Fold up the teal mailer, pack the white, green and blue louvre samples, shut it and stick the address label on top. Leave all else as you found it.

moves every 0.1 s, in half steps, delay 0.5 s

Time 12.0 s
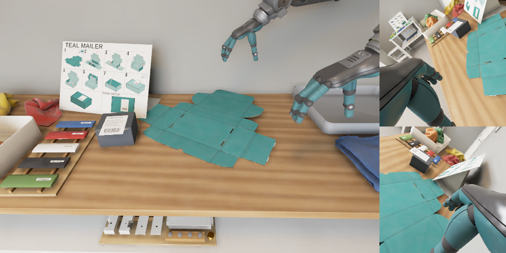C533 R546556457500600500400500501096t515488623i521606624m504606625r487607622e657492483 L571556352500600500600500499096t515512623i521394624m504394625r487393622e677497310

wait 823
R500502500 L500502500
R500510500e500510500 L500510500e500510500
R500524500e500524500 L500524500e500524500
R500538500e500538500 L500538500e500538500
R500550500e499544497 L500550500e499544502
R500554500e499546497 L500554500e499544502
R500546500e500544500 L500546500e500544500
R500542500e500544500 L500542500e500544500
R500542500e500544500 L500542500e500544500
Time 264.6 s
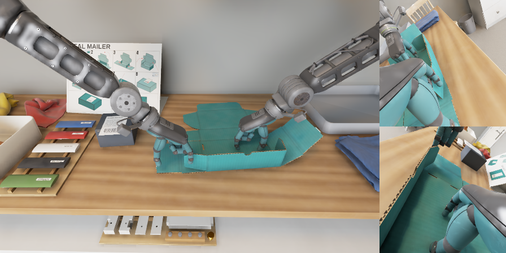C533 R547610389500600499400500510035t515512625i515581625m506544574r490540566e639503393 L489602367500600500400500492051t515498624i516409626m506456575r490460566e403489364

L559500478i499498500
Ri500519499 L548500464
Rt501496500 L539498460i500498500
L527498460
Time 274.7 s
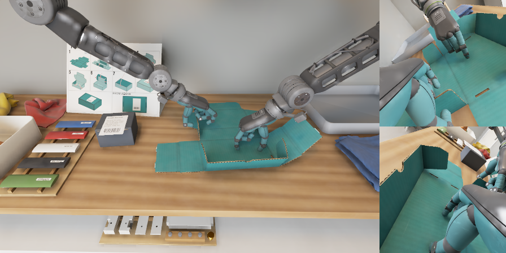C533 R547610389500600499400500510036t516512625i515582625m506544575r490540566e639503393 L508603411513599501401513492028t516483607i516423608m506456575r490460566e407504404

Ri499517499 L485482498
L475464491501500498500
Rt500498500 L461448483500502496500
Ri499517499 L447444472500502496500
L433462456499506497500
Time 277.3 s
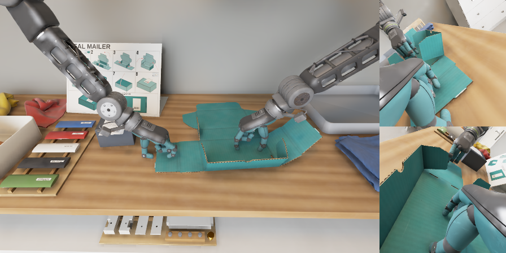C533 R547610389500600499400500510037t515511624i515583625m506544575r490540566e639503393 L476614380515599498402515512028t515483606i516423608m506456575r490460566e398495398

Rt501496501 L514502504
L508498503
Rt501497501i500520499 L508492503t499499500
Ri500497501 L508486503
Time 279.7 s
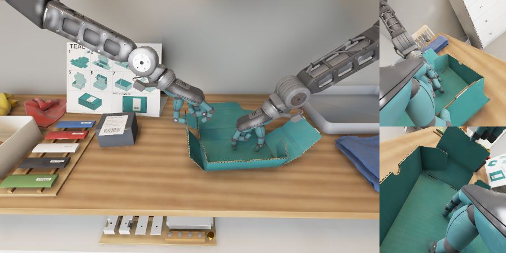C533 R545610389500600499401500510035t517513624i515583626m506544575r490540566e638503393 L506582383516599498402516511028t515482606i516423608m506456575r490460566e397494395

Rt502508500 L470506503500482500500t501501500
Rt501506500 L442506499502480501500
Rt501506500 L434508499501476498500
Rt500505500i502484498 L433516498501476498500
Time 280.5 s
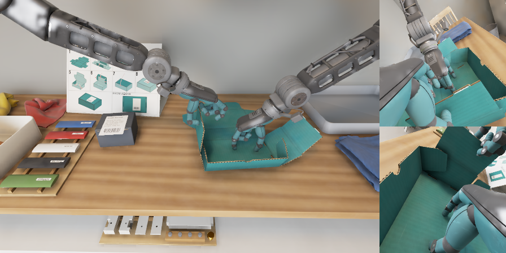C533 R545610389499600499401499510034t517514624i515582626m506544575r490540566e638503393 L509585386515599503403516479029t516484607i516423608m506456575r490460566e402493373

Rt499502500 L462524500502486501500
Ri502490499 L479514499
Rt498501500i501491500
R521528501i501492500 L501502503
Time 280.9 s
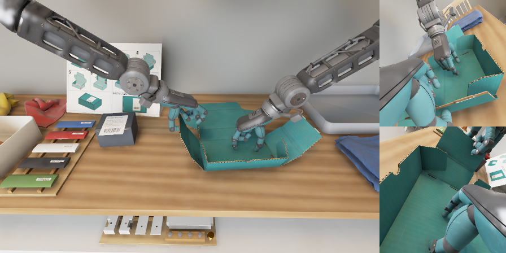C533 R545610389500600499401500510032t517514624i515579625m506544575r490540566e638504393 L495591386515599505408516465029t516484607i516423608m506456575r490460566e403485359

Rt498500500i501493500
Rt498500501
Rt497499501i501494501
Rt497498501i501495501
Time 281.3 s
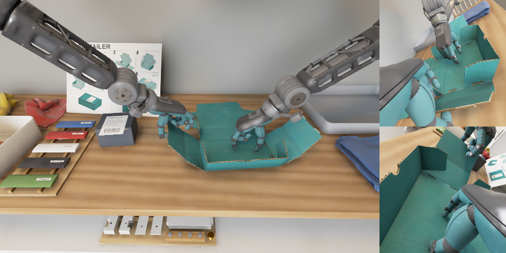C533 R545610389500600499401500510033t517513624i516579625m506544575r490540566e638504393 L490594386514599507410516459029t516484607i516423608m506456575r490460566e405483353

Ri501496501
Rt497497500i501497500
Rt497496500i501498500
Rt496495500
Rt496494500i501499500
hold
Rt496493500i501500501
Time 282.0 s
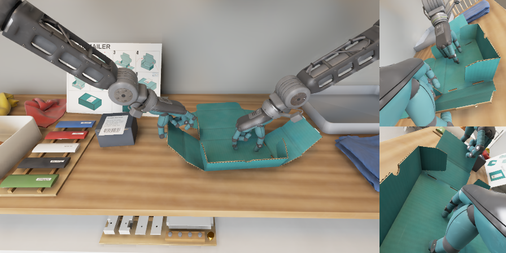C533 R545610389500600499401500511032t517514624i515579625m506544575r490540566e638503393 L490594386514599507410516459029t516484607i516423608m506456575r490460566e406483353

Rt495492500i500501501 L497496501
L482484503
Rt495491500i501502501 L471466505t500499500
Rt495490500i501503501 L479440518500502500500
Rt495489500i501504501 L503428530499506502500t500497500i500502500
L520450540500510504500t500496499i501505499m500500499r500500499
Rt495488500i501505501 L525480546499514506500t500498500i500502500e471526581
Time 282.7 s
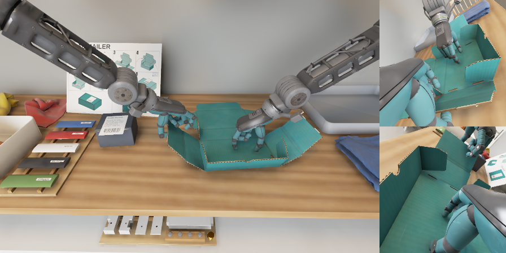C533 R545610389500600499401500511032t516514624i515580625m506544575r490540566e638503392 L489593386514599507410516459029t516484607i516423608m506456575r490460566e404481353

Ri501506501 L527496547497516508500t500496499i500503499e484538579
Rt496488499i502506500 L529500548497518508500t500501500i500500501e493542576
Ri501507500 L534504554497520508500t500497499i500504499e505550571
R518528502501498494500 L541508563496524510500t500501500i500500501m500500501r500500501e518560565
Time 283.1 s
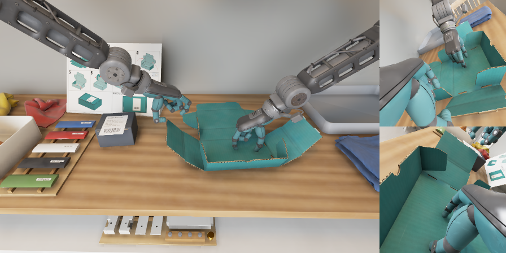C533 R545610389499600499401500511033t516513624i515579626m506544575r490540566e638503392 L488581391513599506408514463026t516481607i516425607m506456575r490460566e395475363

Ri501508500 L545518563496524510500t501496499i501505498m500500499r500500499e530566561
R515528502 L542532557496522510500t501500500i500502500m500500501r501500500e537566561
Rt498494500 L534546544497518508500t501493499i501508498m500500498r500500498e538556552
Ri501507501 L523552528t500499500i500501500m500500501r500500501
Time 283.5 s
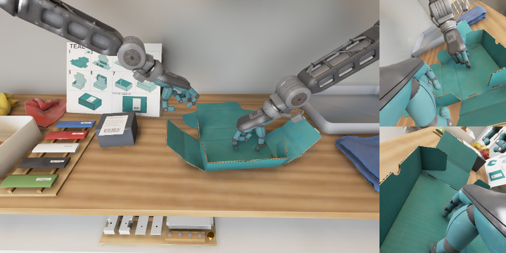C533 R545610389500600499401500511037t515510624i515580625m506544575r490540566e638503392 L494580402507600503404508474023t516479606i517427607m506456574r490460565e394484378

Rt499495501 L514554511499504502500t500493499i501506499m500500498r500500499
Rt499496500 L508556503t500501501i500501501m500500501r500500501
Rt500497500 L508552503t501496499i501505499m500500498r500500499
Ri500507500 L504548500t500501501i500500501m500500501r500500501
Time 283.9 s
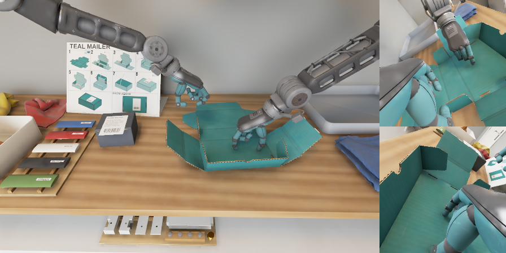C533 R546610389500600499401500510040t514508624i515582625m506544575r490540566e638503392 L502587414501600500400501490017t517477605i517432607m506456574r490460565e401498390

Rt500497500i500508500 L503536499i499497501m500500501
Rt501497500 Lm500500502
Rt501498501
hold
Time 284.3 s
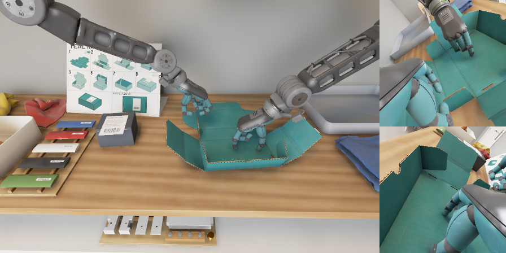C533 R546610389500600499401500510040t514508624i516582625m506544575r490540566e638503393 L505598415500600500400500492012t517473606i518436606m506457573r490460565e407504393

Rt502498501i500507501 Lt501495500i501505500
Rt502498500
Lt500496500
Rt503499500 Lt500498500i500505500
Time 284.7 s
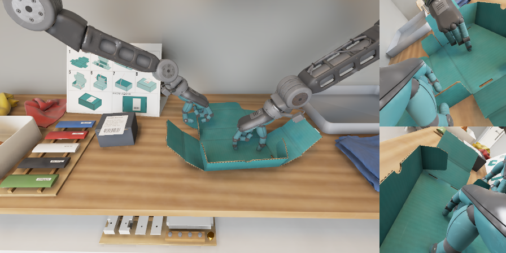C533 R546610389500600499400500510039t514509624i515583625m506544575r490540566e638503393 L506603415500600500400500492013t517473606i517433607m506457574r490460566e409505394

Li500505500
Ri500506500 Lt500498500
Lt500497500i501505500
Rt503499500 Lt500497500i501505500
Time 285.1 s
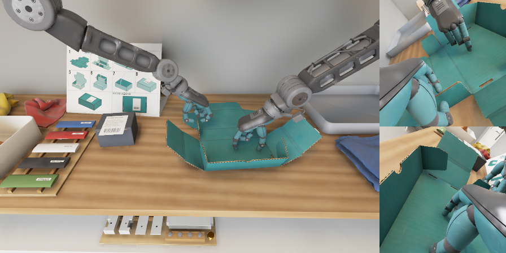C533 R546610389499600499400500510039t515510625i515583626m506544575r490540566e638503393 L506603415500600500400500492007t518469606i518437607m506457574r490460566e409505394

Lt500497500i501505500
Rt503500500 Lt500497500i500505500
Ri499505499 Lt500497500
Lt500497500i500501500
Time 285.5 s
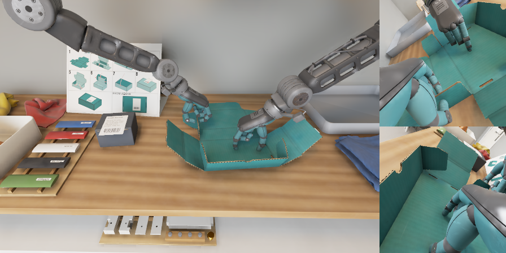C533 R546610389499600499400499510039t515510624i515583626m506544575r490540566e638503393 L506603415500600500400500492002t518467606i518442608m506457574r490460566e409505394

Lt500495496i501506496m500500499r500500499
Rt503501500 Lt502488492i503513491m500500497r500500497
Rt503501501i499504501 Lt502482488i504518486
Lm500500497r500500497
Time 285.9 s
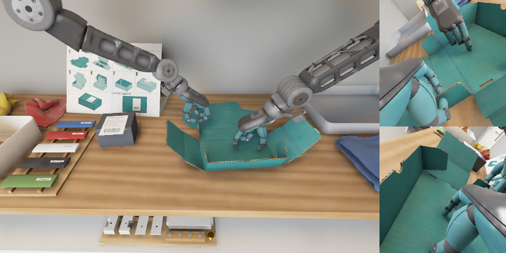C533 R546610389499600499400499509039t515510624i515584626m506544575r490540566e638503393 L506603415500600500400500492000t518464607i519448608m506457574r490460566e409505394

Rt504501501i500503501 Lt502481488i504519486m500500497r500500497
Ri500503501 L496500500m500500497
Ri500502501 Lm500500497r500500497
Li504519485m500500497r500499497
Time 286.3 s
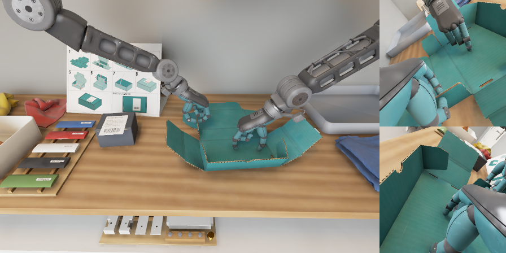C533 R547610389500600499400500509039t514510624i515585625m506544575r490540566e638503393 L506603415500600500400500492000t518462606i519448608m506457572r490460563e409506394

Rt503502500
L498496492m500500497r500499498
Ri499502500 L502486478502500501500
L503480462
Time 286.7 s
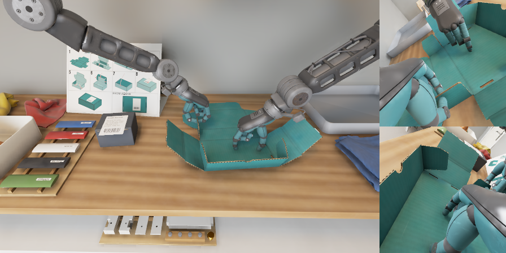C533 R546610389500600499400500509038t515510624i515584625m506544575r490540566e638503393 L506603415501600500400501492000t518462606i519448608m506457568r490460560e409506394

Rt503503501 L502482452502500501500m500499498r500499499
L502486447
Ri500501500 L503492443
Rt504504500i499501500 L502500440502500501500
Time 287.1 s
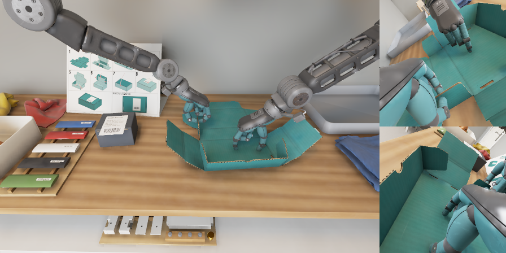C533 R546610389499600499400499509039t515510624i515584626m506544575r490540566e638503393 L507601414501600501400501492000t518462606i519448608m506456565r490458557e409505392

L502508440
Ri499500501 L502516440
L501524446
L500528455496500502500
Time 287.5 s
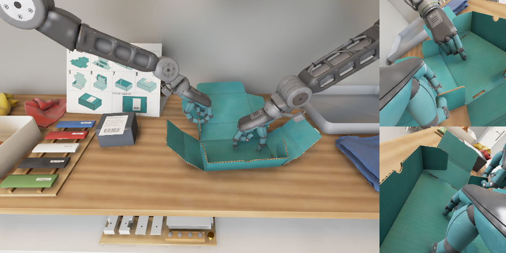C533 R546610389500600499400500509038t515510624i515584625m506544575r490540566e638503393 L508598406500600502400501492000t517462606i519448608m506456563r490457556e408504385

Rt504505500 L501532465490500501500
L501532475486500500500
Ri499500500 L500530488484500499500t503482489r500499499
L498524499487502499500
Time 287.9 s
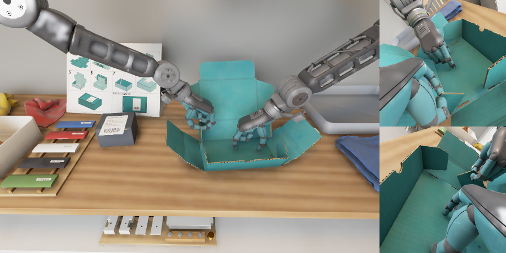C533 R546610389500600499400500509039t514510624i515584625m506544575r490540566e638503393 L509600395501600503400501492000t517462606i519448608m506455563r490457556e410503377

Rt504506500i500499500
Rt504506501 L494516501496500502500
Rt504507501
hold
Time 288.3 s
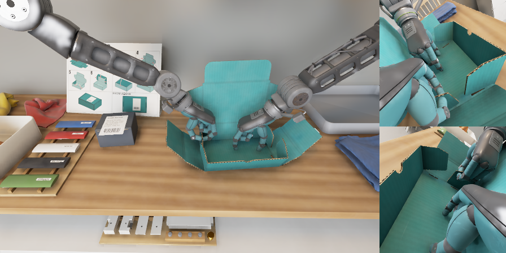C533 R546610389499600499400499509039t514510624i515584625m506544575r490540566e638503393 L510605389501600495400501491000t518462606i519448608m506455563r490457556e412505379

R511516502502502497500t504505501i500500501 L494516501
R512494500502506497500
R512460496502510501500t504501501i500503501e524472477 L494518501
R508422491501512506500t500495500i500502500
